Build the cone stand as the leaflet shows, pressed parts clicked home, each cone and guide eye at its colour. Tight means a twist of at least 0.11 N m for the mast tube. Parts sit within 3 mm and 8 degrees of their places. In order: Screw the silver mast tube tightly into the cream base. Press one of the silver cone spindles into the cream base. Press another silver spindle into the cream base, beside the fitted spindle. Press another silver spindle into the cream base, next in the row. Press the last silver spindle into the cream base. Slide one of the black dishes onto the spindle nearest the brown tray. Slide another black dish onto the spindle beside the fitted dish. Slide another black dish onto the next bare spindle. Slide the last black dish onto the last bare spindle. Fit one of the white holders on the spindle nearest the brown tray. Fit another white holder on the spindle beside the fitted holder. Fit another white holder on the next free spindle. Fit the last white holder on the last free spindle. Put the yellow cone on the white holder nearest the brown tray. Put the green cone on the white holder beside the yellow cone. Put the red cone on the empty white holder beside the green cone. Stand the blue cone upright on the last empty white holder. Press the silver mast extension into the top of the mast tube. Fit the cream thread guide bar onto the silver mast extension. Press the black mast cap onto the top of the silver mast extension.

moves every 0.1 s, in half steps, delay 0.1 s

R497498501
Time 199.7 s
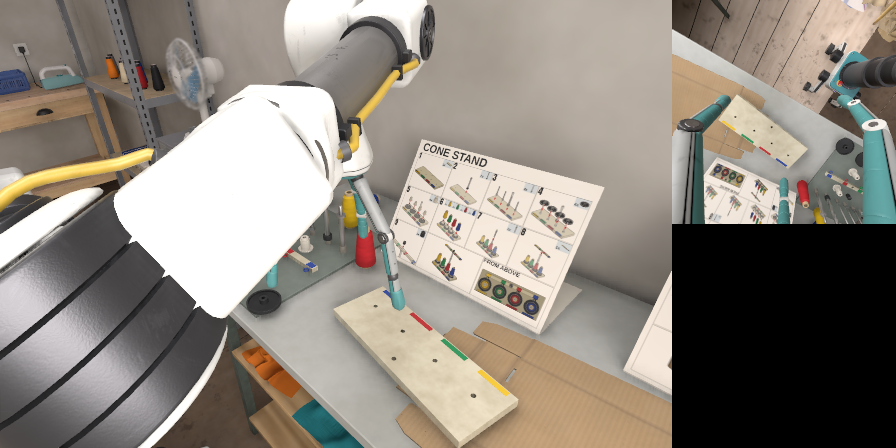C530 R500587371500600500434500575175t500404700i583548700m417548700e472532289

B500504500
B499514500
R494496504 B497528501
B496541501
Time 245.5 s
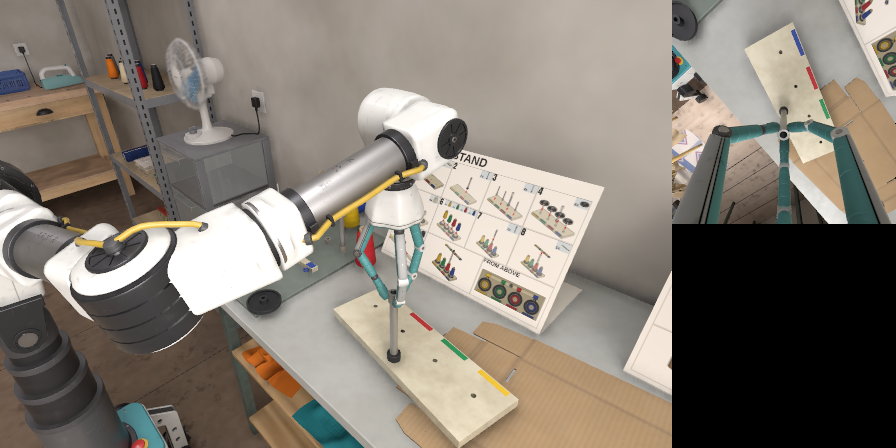C530 R520616391501600499586499450013t500487699i510506699m488507699e451563336

R497496501500636500500t500509497i489494496m512491495e500496504
R497496501501636498500t500510497i487493495m514490494
R496496503499636497500i486492495m514489494
R495496502499636497500
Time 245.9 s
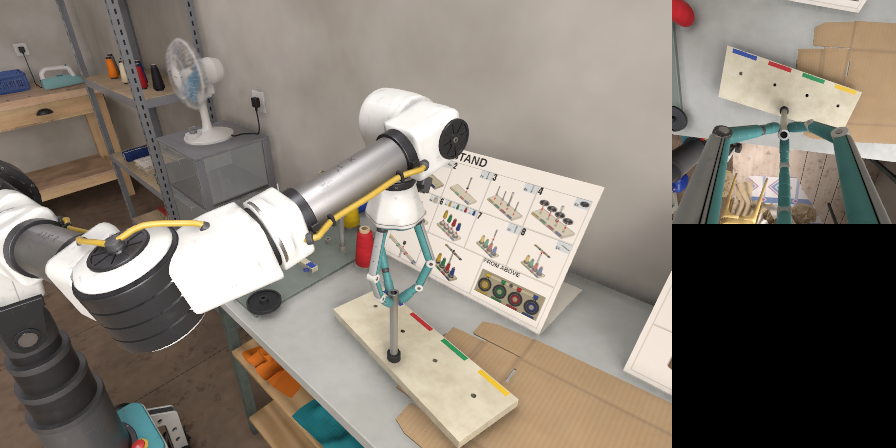C530 R520616391500600499524499403012t500487698i510506699m489508699e451562336

R496496503500634500500
R497496501501634498500i485492494
R497496501501636498500e501496503
R497496501501636498500
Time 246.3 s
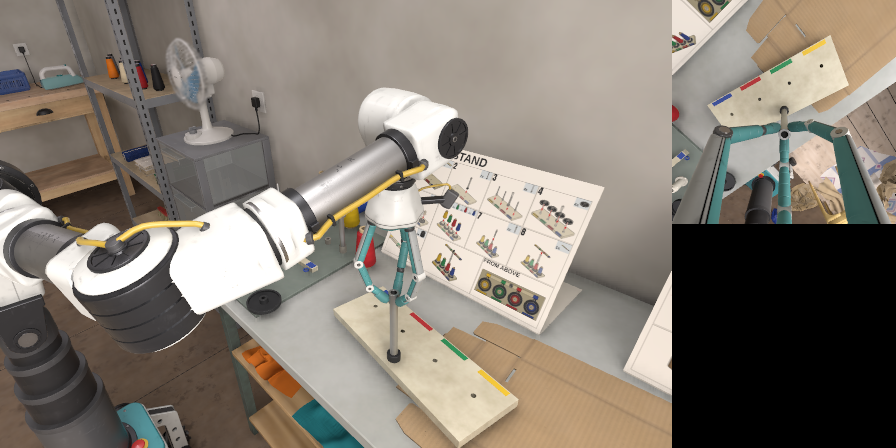C530 R520616391500600499447499415012t500488698i511506699m489507699e451563337

R497496501500636500500
R497496501500636500500
R496496503500636500500
R496496503501634498500
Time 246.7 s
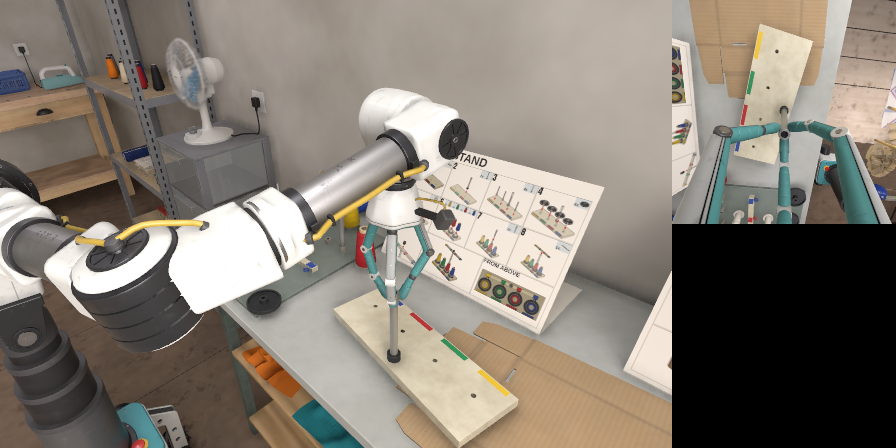C530 R520616391500600499402499480012t500488698i511506699m489507699e451562337

R496496500501634498500
R497496501501636498500
R497496501500636500500
R497496501500636500500t500509497i485494494m511492495
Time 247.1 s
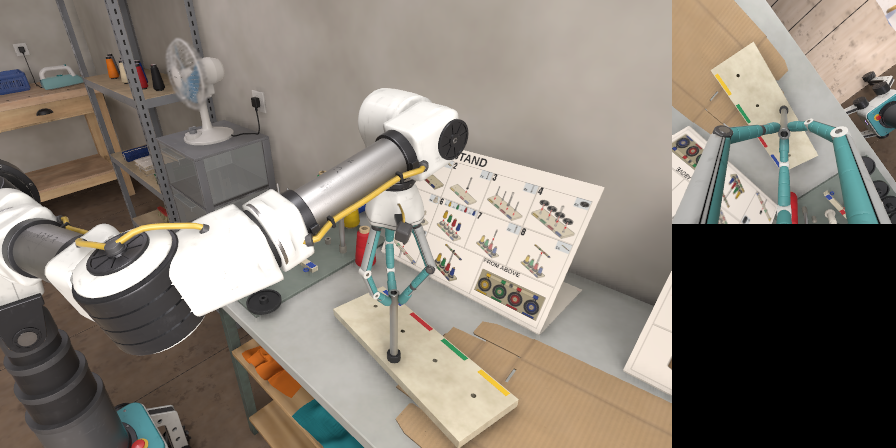C530 R520616391500600500417500556012t500487699i511506699m490506699e451563336

R496496503500636500500t500510496i483494493m513491494
R496496503500636500500t500509497i485495494m511492495
R497496501501634498500t500511497i483494494m513492495
R497496501501632498500i484494494
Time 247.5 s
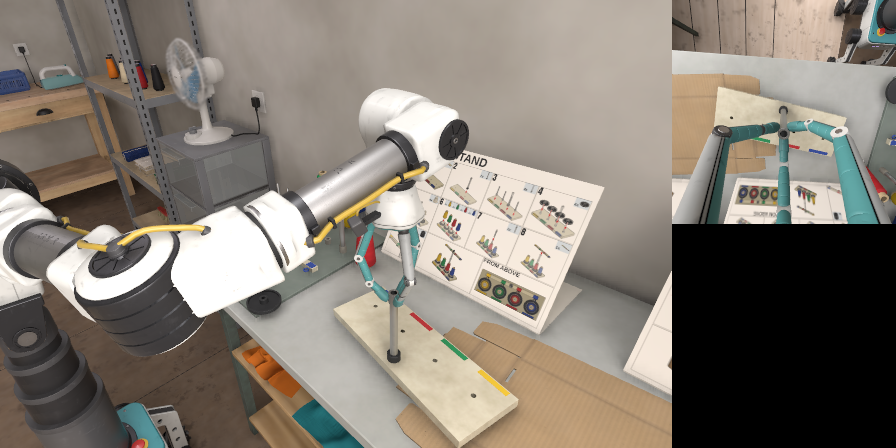C530 R520617391500600500493500600012t500487699i511505699m489506699e451564336

R496496500500620500500t500511496
R497496501500600500500
R496496503500566500500
Rt500510497i486495495m512493495
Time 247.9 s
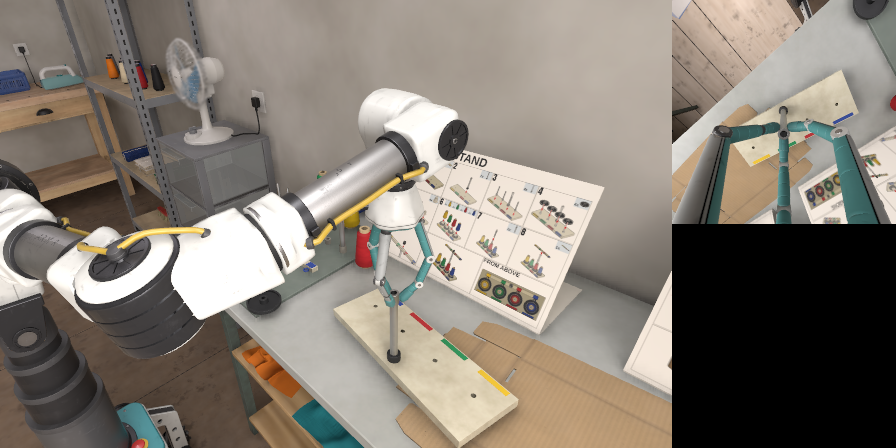C530 R520617391500600500552500585012t500487699i511505699m489506699e451564336

Rt500511496i485494494m513492494
Rm514492494
hold
hold
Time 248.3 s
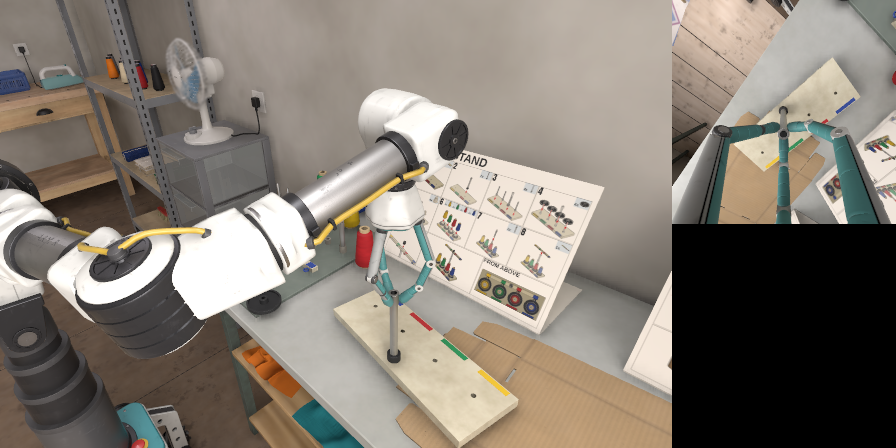C530 R520617391500600500564500577013t500486699i511505699m489506699e451564336

Rt500506498i492497497m507496497
Rt500500501i500500501m500500501
Rt500499500i501501500m499500500
Rt500499500i501501500m499501500
Rt500499499i502501499m499501499
Rt500498500i503501500m498501500
Rt500491500i509505500m492505500
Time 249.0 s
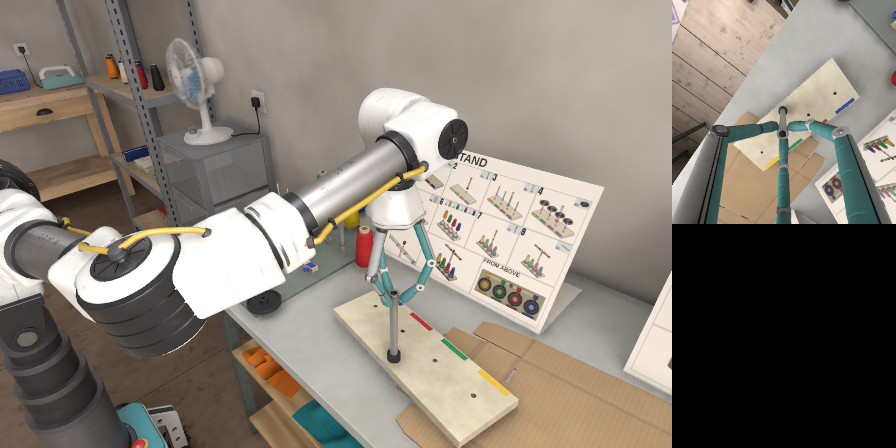C530 R520616391500600500564500577017t500483699i513507699m487507699e452564336

Rt500490500i508506500m492505500
R496498498t500494500m494504500
Ri503502500
R496500498500486500500
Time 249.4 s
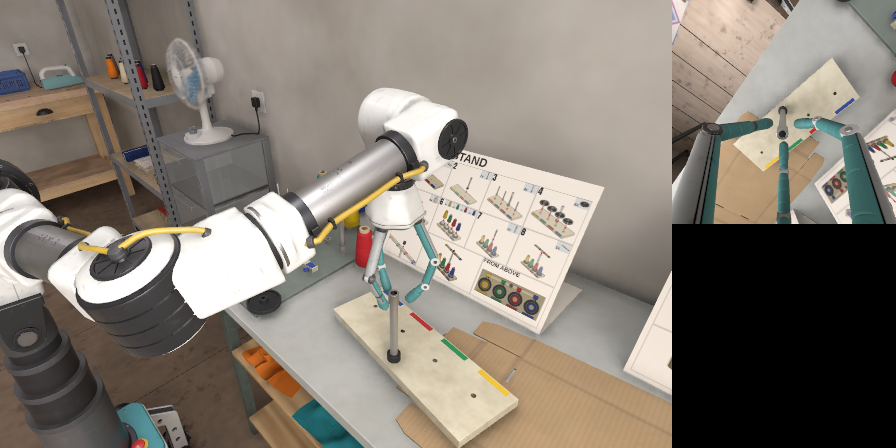C530 R520616391500600500564500577037t500474699i521512699m479512699e452564336

R496506500500458500500
R497512501500426500500
R497520501500398500500
R497522501500382500500
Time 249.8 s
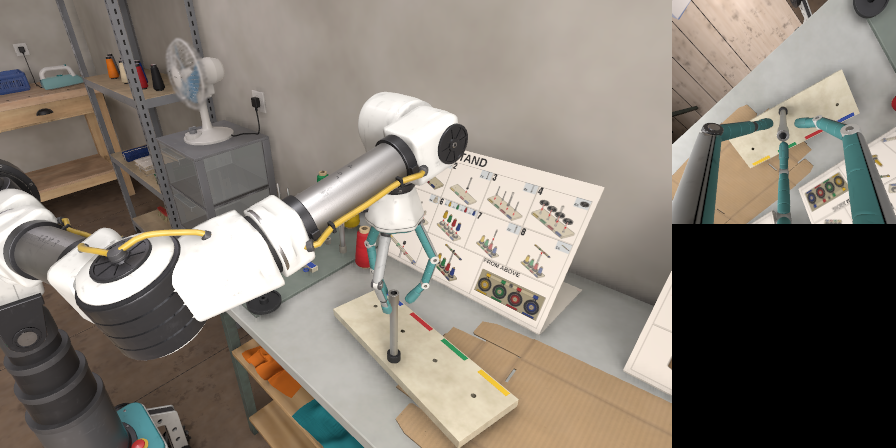C530 R520618391500600500540500592037t500474699i522512699m479512699e451565336

R496524500500374500500
R496524500500372500500
R496526500500370500500
R497526501500370500500
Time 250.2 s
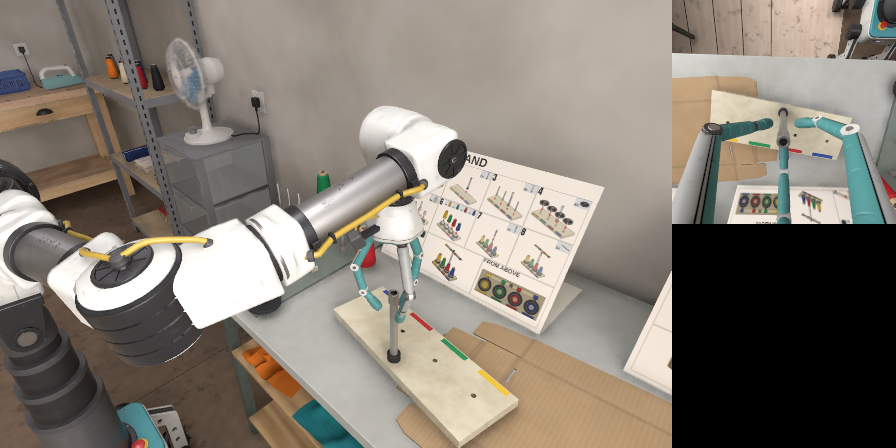C530 R520623391500600500468500595037t500474699i522512699m479512699e451566336

R497526501500370500500e501502498
R497524501500370500500
R498524499500370500500
R496526498500370500500
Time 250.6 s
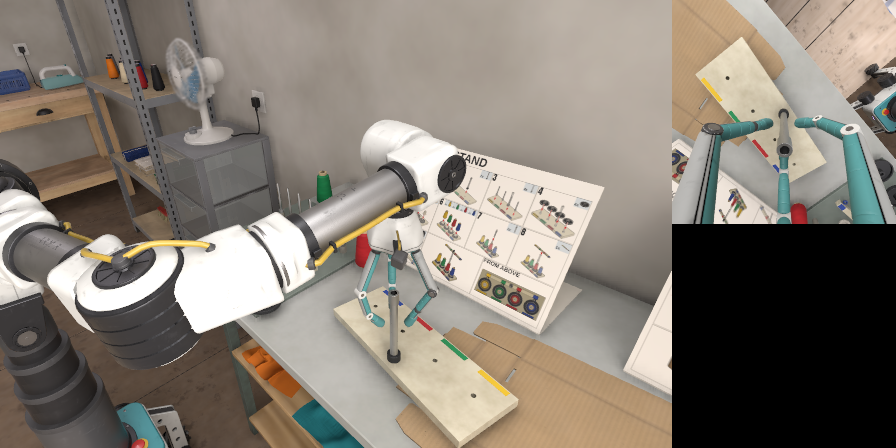C530 R520628391500600500411500545037t500474699i522512699m479512699e451567335

R496526498500370500500
R496524500500372500500
R496524500500372500500
R497524501500370500500
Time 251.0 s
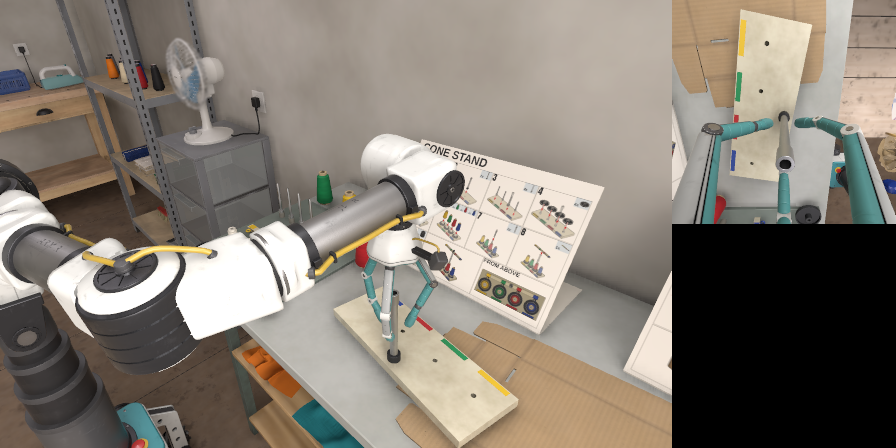C530 R520633391500600499404499471037t500474699i522512699m479512699e451568335

R497524501500370500500
R497524501500370500500e501500498
R496526500500370500500
R498524499500370500500
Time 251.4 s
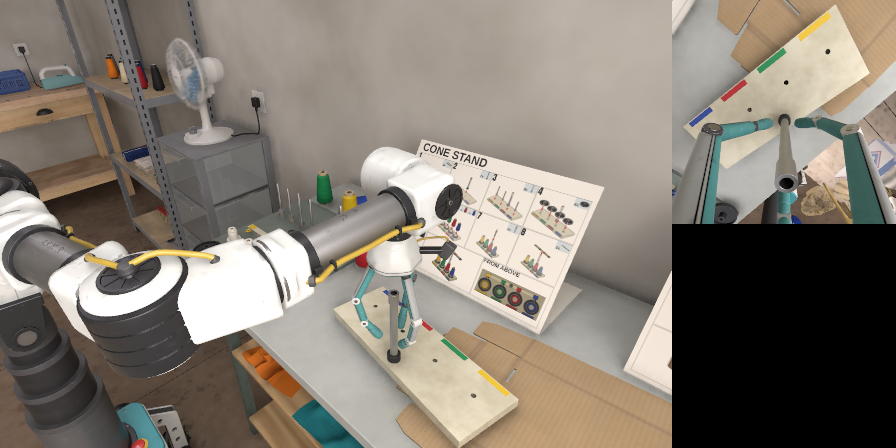C530 R520638391500600499452499412037t500474699i522512699m479512699e451569335

R496524498500370500500
R497524501502370501500
R496524500502370501500
R496526500500370500500
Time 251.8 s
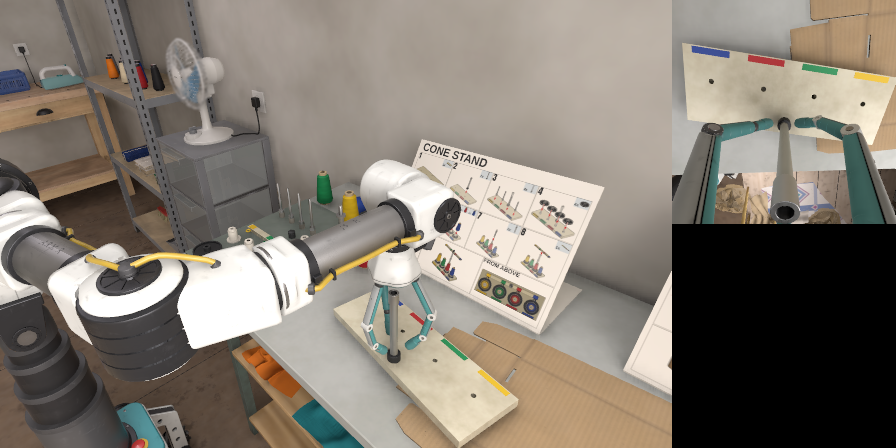C530 R520643391500600499536499407037t500474699i522512699m479512699e450570334

R497526501500372500500
R497524501500380500500
R497518501500394500500
R497512501500420500500
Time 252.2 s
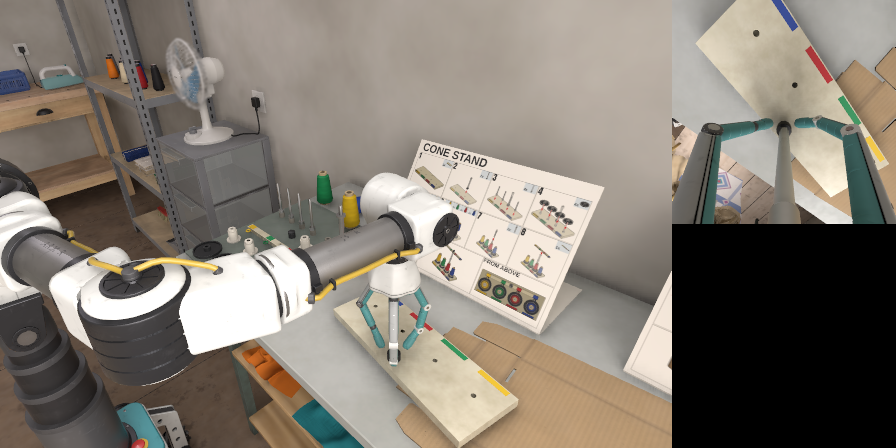C530 R520647391501600499585499447037t500474699i522512699m479512699e450571334

R496506500500454500500
hold
hold
hold
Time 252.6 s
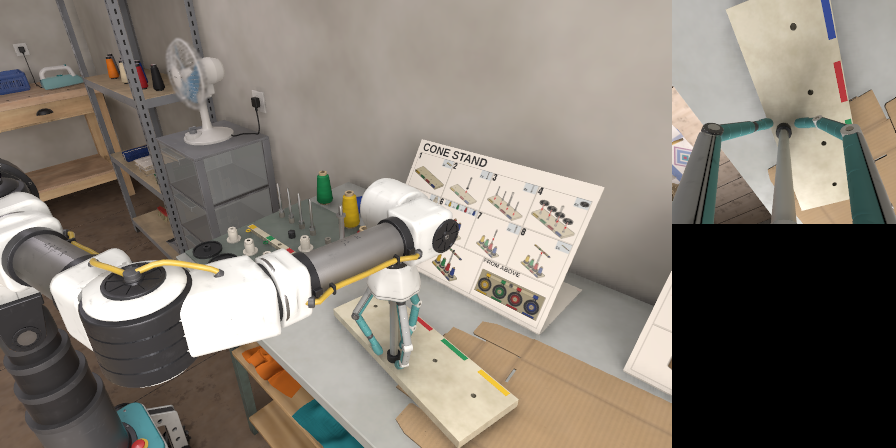C530 R520649391501600500596499472037t500474699i522512699m479512699e450571334

R497496501500500500500
hold
Rt500502500i499499500m502499500
Rt500507500i494497500m504498500
Rt500509500i492495500
Rt500504500i497498500m504498500
Rt500503500i497498500m504498500
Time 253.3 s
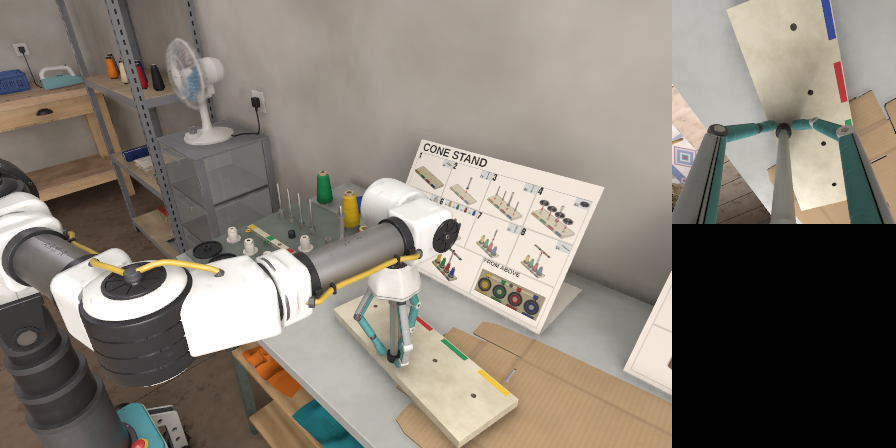C530 R520649391500600500596499472024t500482699i516509699m483510699e450571334

Rm504498500
Rt500503499i496498499m504498498
Rt500505498i493497498m507496497
R497496501500504500500t500506498i492496497m509495497
R497496501500528500500t500507498i491495497m510494497
R497496501500558500500t500508498i490495497m511494497
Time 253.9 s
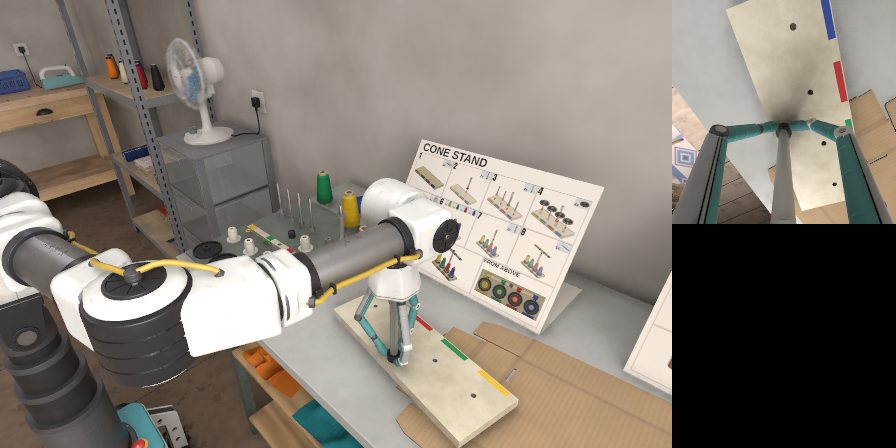C530 R520649391500600500595500470020t500484699i514507699m484509699e450571334

R497496501500590500500
R496496500500612500500m510493496
R496496500499624497500t500507498i490495496
R496496500499628497500
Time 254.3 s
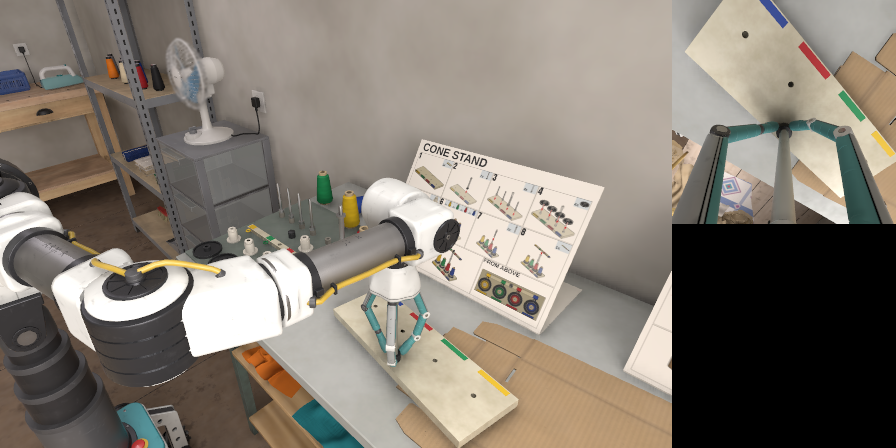C530 R520649391500600499567500426020t500484699i514507699m485510699e450571334

R496496500501630498500
R497496501500630500500t500508497i487494495m511491495
R497496501500632500500t500509497i485494495m512490495
R495496502500632500500t500508498i486495496m510491496
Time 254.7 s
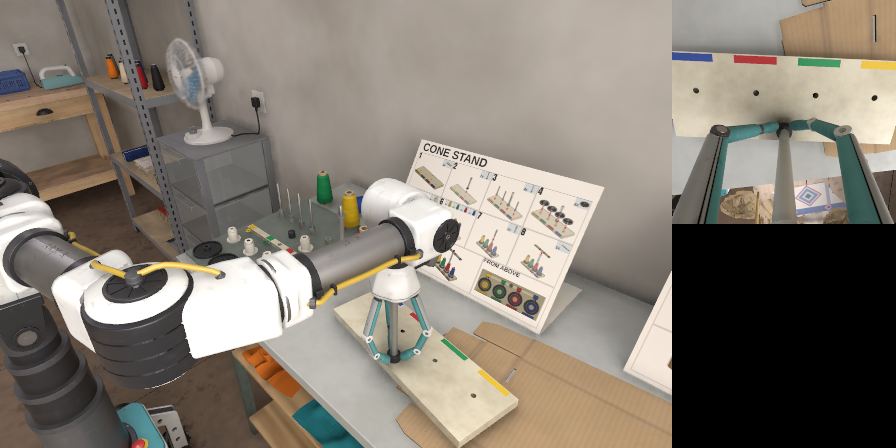C530 R520649391500600499487499401020t500485698i514507699m485510699e450572334

R495496502501632498500t500509497i485494495m512490495e502498501
R495496502501630498500t500510496i483493493m514489494
R495496502501630498500m513489494
R495496502500630500500
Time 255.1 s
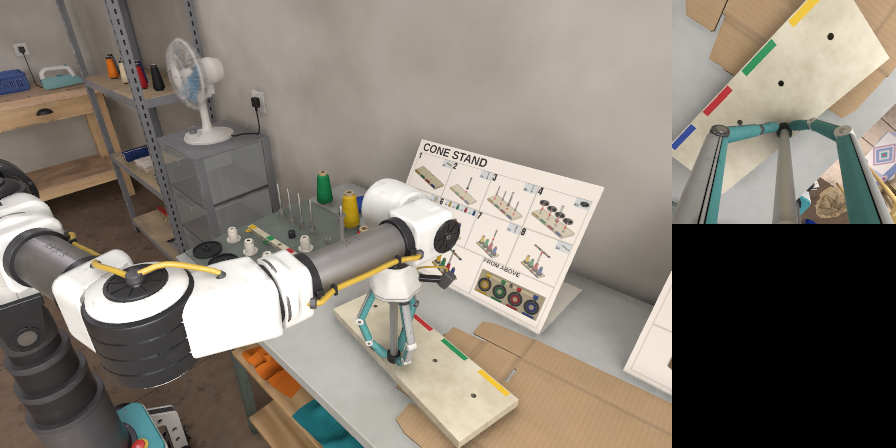C530 R520649391500600499428500431019t500485698i514507698m486509699e450572334

R495494502500630500500
R496494503500632500500
R496496505501632498500
R496496503501632498500t500511497i482496494m512489495e502496501
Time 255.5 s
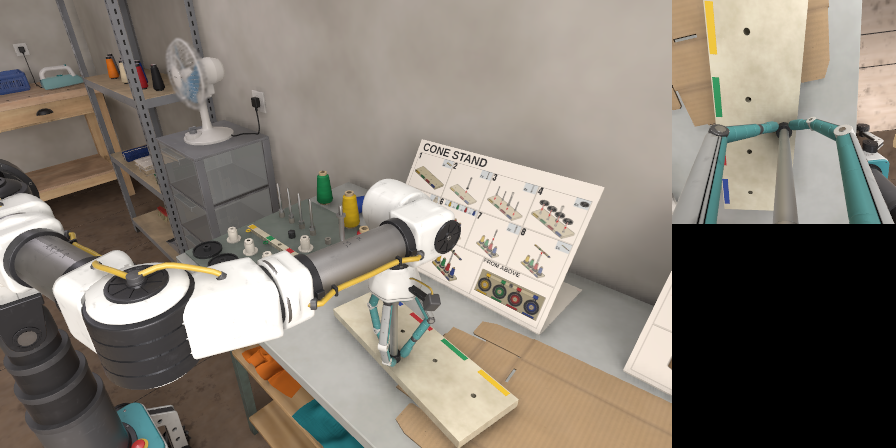C530 R520649390500600499401500511019t500484698i516504698m487511698e450572334

R496494503501630498500i480499494m510486495
R496494503500628500500m507484496
R496494503500616500500i479502495m506482496
R497494505500598500500t500512497i480504495m505480495
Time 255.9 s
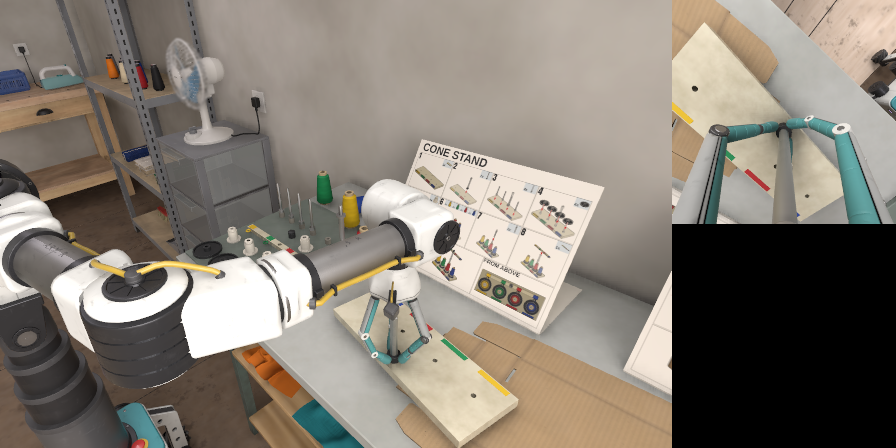C530 R520649390500600499429500570019t500484698i515501698m490514698e450571334

R499496506501564498500i481507495m505478494
hold
R500494504501512498500
hold
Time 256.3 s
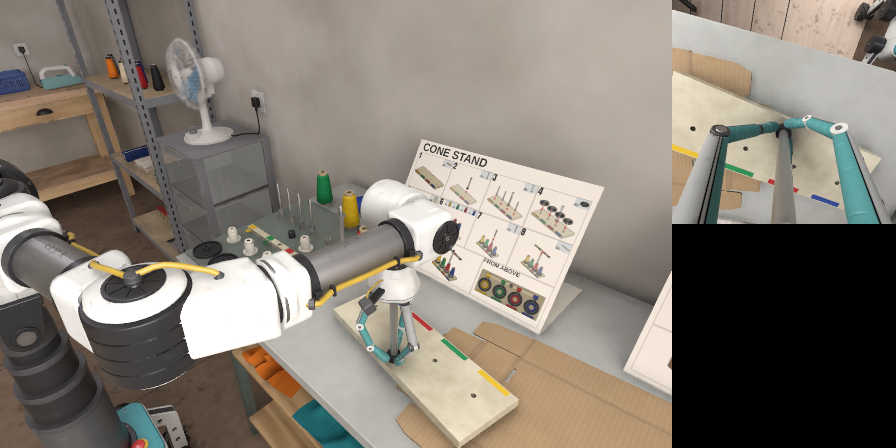C530 R519649390500600499458501591018t500484698i514499697m489514698e450571334

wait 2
Rt500506498i493502498m505491498
Rt500499500i500499500m500499500
Ri501501500m499500500
Rt500499500i500502500m497500500
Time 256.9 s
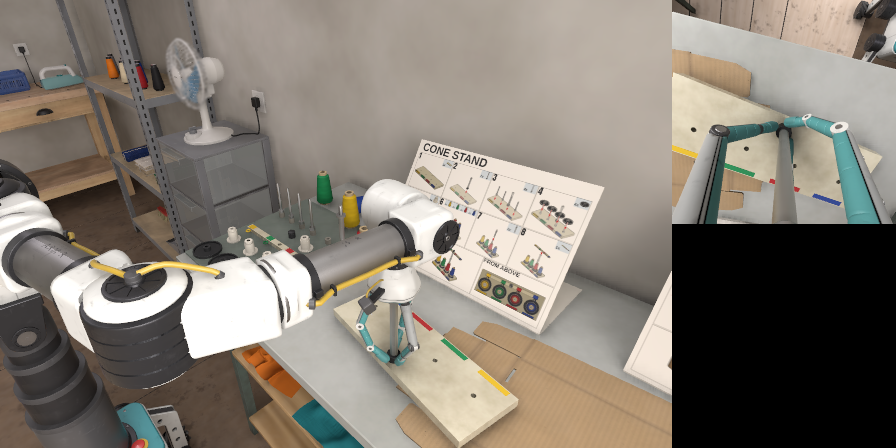C530 R520649390500600499459501591022t500483699i517497698m489515698e450571334

R498496504t500499500i500503500m497501500
Rt500498500i500503500m497501500
Rt500493500i505510501m494501501
Rt500492500i506512501m493499501
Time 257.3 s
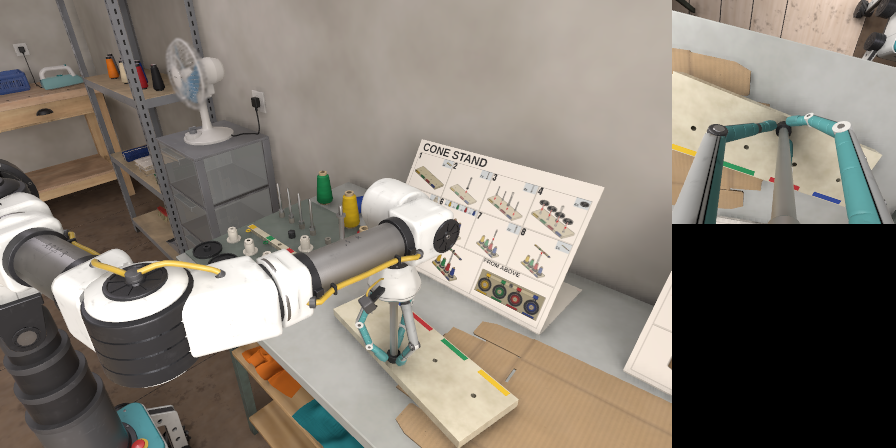C530 R520649391500600499459501591028t500479699i519502698m485515699e450571334

Rt500495501i504512501m494498501
Rt500499501i501505501
R496488498m498499500
R496470500t500501500i499499500
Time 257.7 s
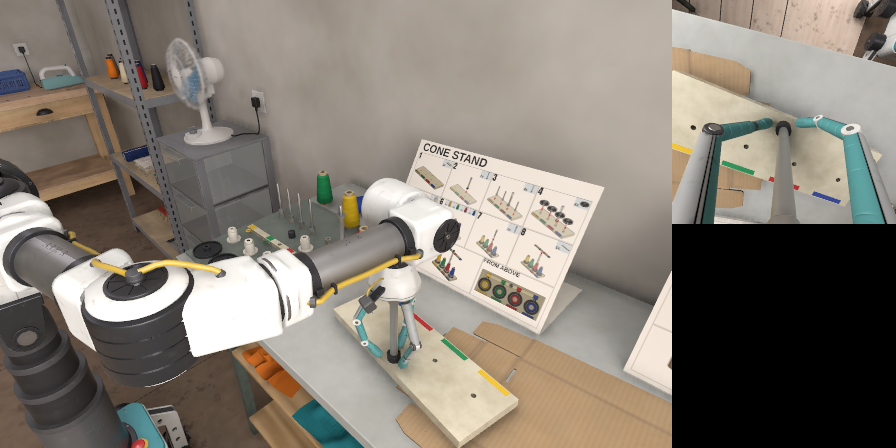C530 R520649391500600499459501591038t500474700i523513699m479513699e450571334

R496442500
R497414501
R497388501
R497370501
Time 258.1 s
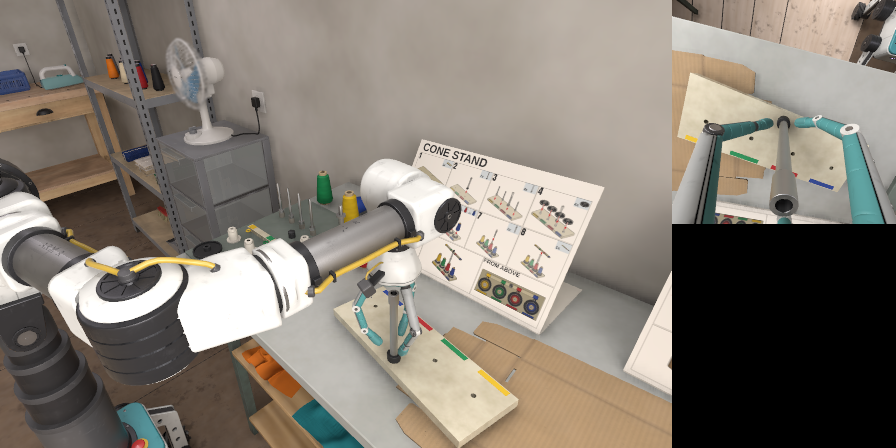C530 R520639391500600500459500591038t500475700i522512699m478513699e450570334

R497362501
R496362500e516470523
R493374510
R486392529499498502500
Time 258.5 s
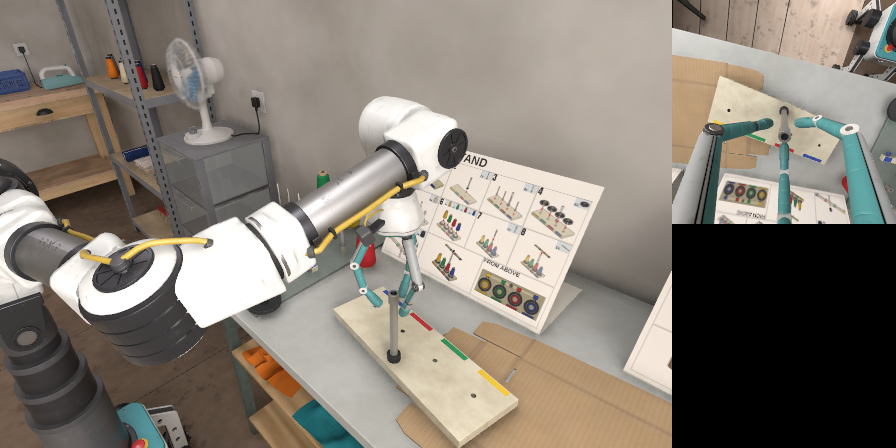C530 R520616391500600500459500591038t500475700i522512699m478513699e451567336

R476426555
R469462583500496500500
R461492605500494500500e525490541
R454508620500494500500e527490546
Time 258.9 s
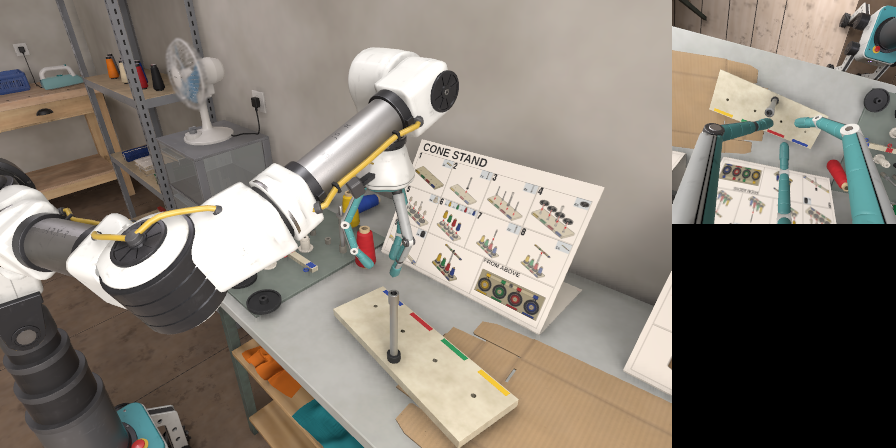C530 R516605401500600500457500590038t500475700i522512699m478513699e455562342

R451512630500494500500
R450514631500494500500
R450514631500494500500
R450516631502492501500
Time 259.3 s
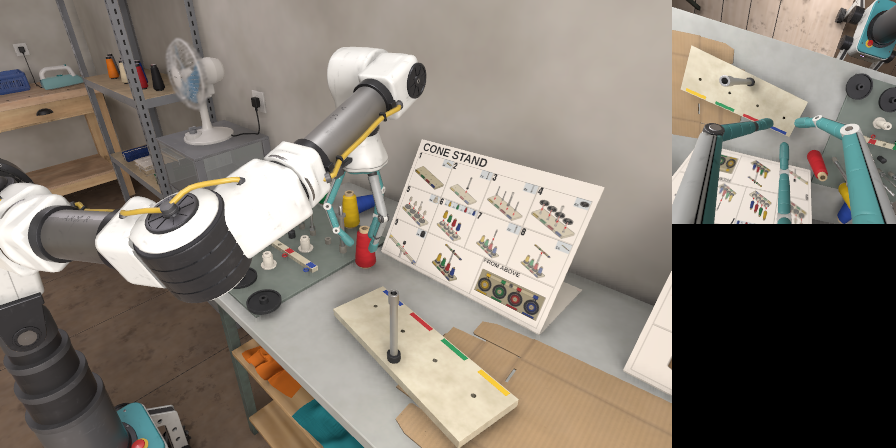C530 R508608425500600499454501589038t500475700i522512699m478513699e461561354

R450516631
R449516633502494501500
R449514633502494501500e523492591
R449514633500492500500
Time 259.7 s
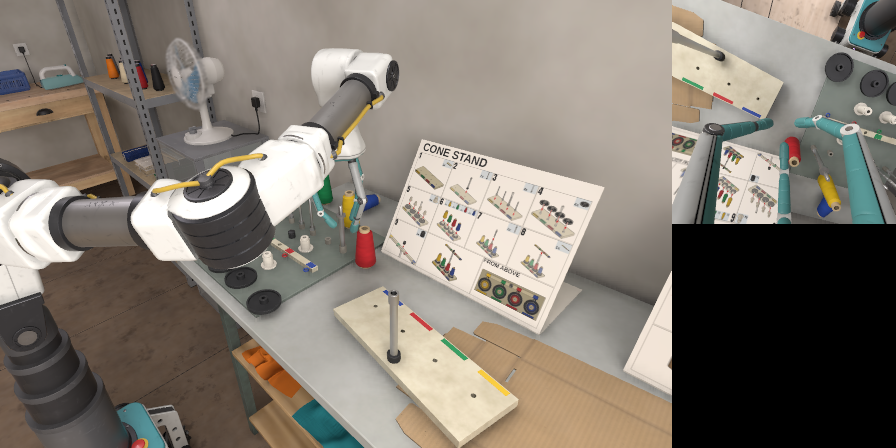C530 R500610445500600499451500587038t500475700i522512699m478513699e464560365

R452514632
R450516631503494499500
R450514631503494499500
R450510631503492499500
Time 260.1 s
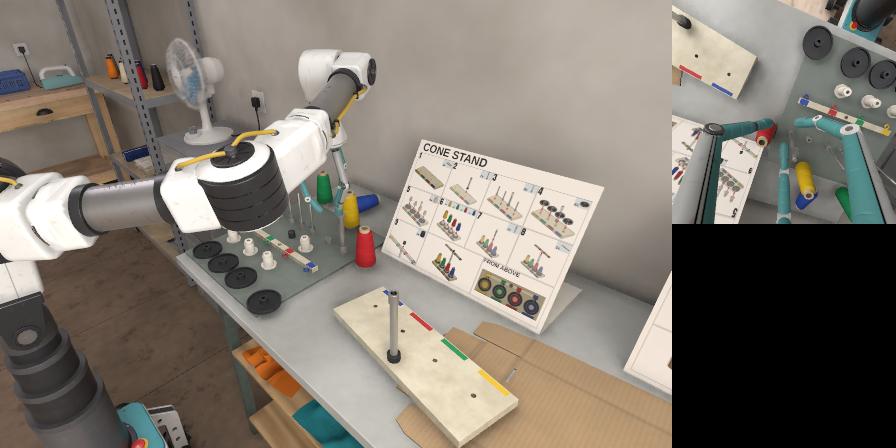C530 R492614468500600499447500585038t500475700i522512699m478513699e467559383

R449506633
R449502633500494500500
R452498628500494500500
R455494616503494499500
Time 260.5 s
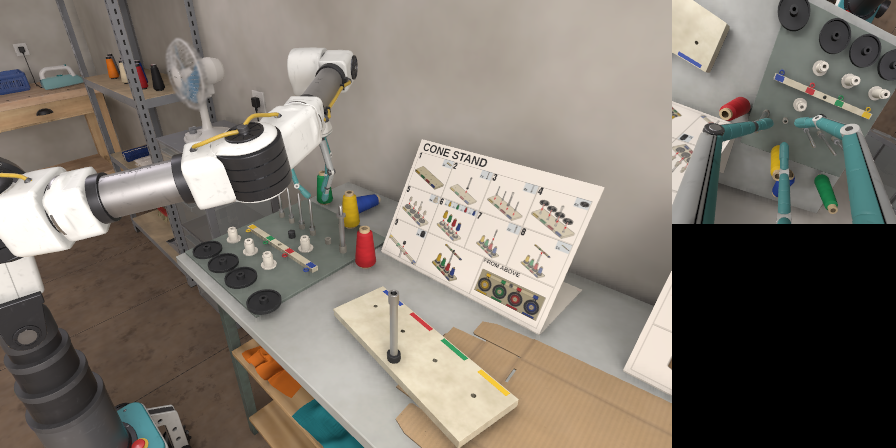C530 R484615491499600499444500583038t500475700i522512699m478513699e467559403

R463502595503494499500
R472520567
R483532541
R491534518
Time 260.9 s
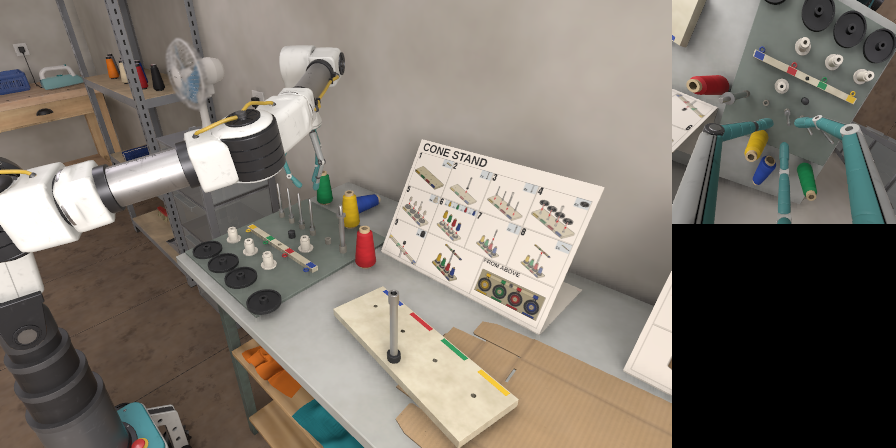C530 R479617507499600500442500581038t500475700i522512699m478513699e463558420

R495526506
R497518501
R496510498
hold
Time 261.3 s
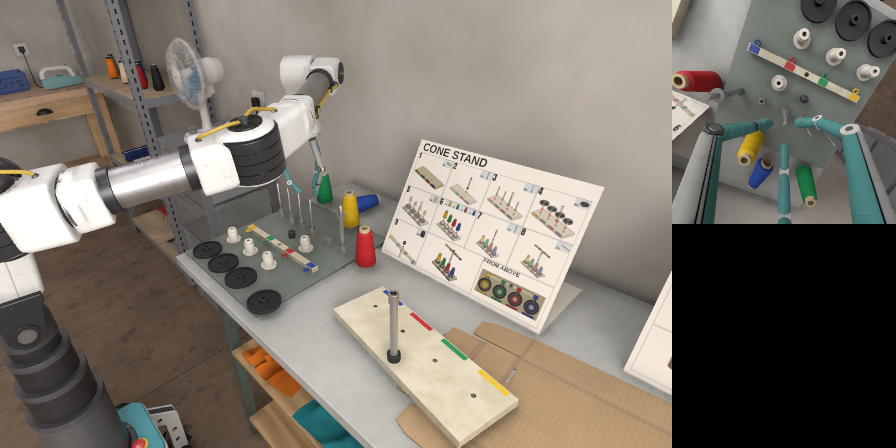C530 R478622508500600500442500581038t500475700i522512699m478513699e463561421

hold
hold
R493512501t500503500i498499500m502498500
R490526502t500506500i496498500m504497500
R490542502
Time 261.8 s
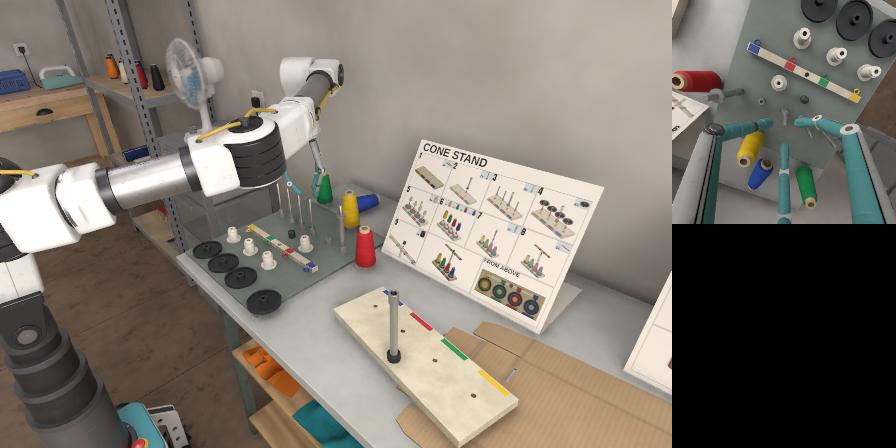C530 R478622508500600500442500581037t500475700i522512699m478513699e463561421

R493546501t500504500i496498500m504498500
R496550500t500503499i497499499m503498499
R496552500t500507498i492496498m508495498
R496552500t500501500i499500500m501499500
